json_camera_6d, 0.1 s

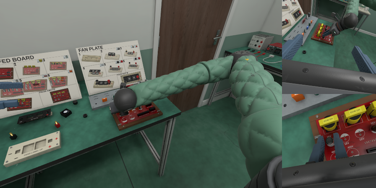R -105 81 710, -22 28 93, 94 -20 28, 21. L -400 -2 439, 84 -7 55, 51 48 -72, 110. Base. Camera 540, 0 -81 -59
{"right": {"position": [-0.105, 0.081, 0.710], "rotation": [-0.267, -0.939, 0.218, 0.938, -0.201, 0.283], "gripper": 0.021}, "left": {"position": [-0.400, -0.002, 0.439], "rotation": [0.213, -0.876, -0.432, 0.506, 0.478, -0.718], "gripper": 0.110}, "base": [0.000, 0.000, 0.000]}

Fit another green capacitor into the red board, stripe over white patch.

{"right": {"position": [-0.102, 0.047, 0.714], "rotation": [-0.177, -0.954, 0.241, 0.973, -0.133, 0.188], "gripper": 0.021}, "left": {"position": [-0.401, -0.001, 0.438], "rotation": [0.214, -0.876, -0.433, 0.506, 0.478, -0.718], "gripper": 0.110}, "base": [0.000, 0.000, 0.000]}
